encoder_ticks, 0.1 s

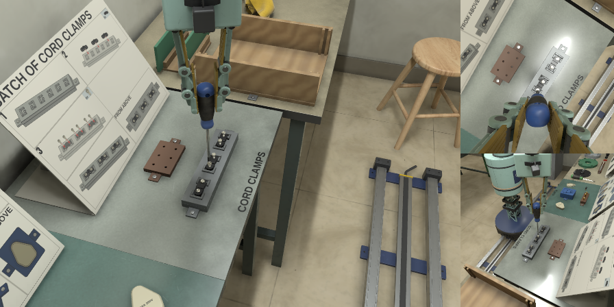R joints 44 39 93 0 47 22, 625 -570 223, 0 0 -100, -91 -41 0, 32. Torso joints 145. Camera 394 28 726, 21 -67 -71, -96 -29 0
2545,2497,3108,2046,2587,2299,32,145

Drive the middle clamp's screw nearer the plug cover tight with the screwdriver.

2546,2496,3110,2046,2585,2075,0,145
